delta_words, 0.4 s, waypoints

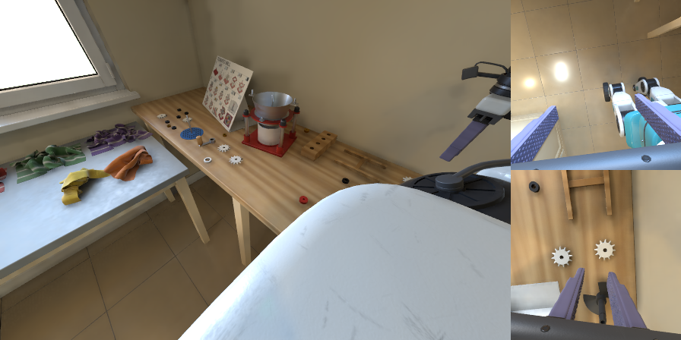R 568 303 395, 0 100 0, 85 0 52, 38. L -322 159 -146, 0 100 0, 70 0 72, 128. Base. Head -46 43. Camera 466, 0 68 73, 100 0 0

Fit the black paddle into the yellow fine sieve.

R right 2 near 2 tipaway 0 L right 2 up 1 near 2 tipaway 0 B407500500 E500500
